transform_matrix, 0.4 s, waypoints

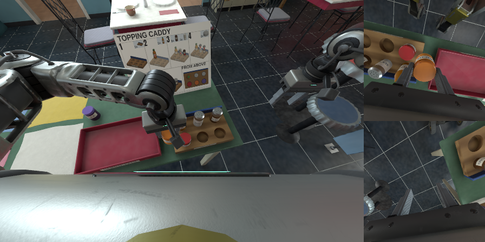R 378 -369 172, 0 0 -100, 0 100 0, 58. L 265 47 144, 0 0 -100, -22 97 0, 49. Base. Head 0 62. Camera 104 0 531, 47 0 -88, 0 -100 0
right matrix: -1.000 0.000 0.001 0.378 0.000 1.000 0.000 -0.369 -0.001 0.000 -1.000 0.172; gripper: 0.058
left matrix: -0.974 -0.225 0.004 0.265 -0.225 0.974 -0.002 0.047 -0.003 -0.003 -1.000 0.144; gripper: 0.049
base: 0.000 0.000 0.000
head: 0.000 1.081

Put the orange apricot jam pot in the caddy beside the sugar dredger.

right matrix: -1.000 0.000 0.001 0.378 0.000 1.000 0.001 -0.370 -0.001 0.001 -1.000 0.172
left matrix: -0.974 -0.225 0.002 0.291 -0.225 0.974 -0.006 -0.085 -0.001 -0.006 -1.000 0.132; gripper: 0.043
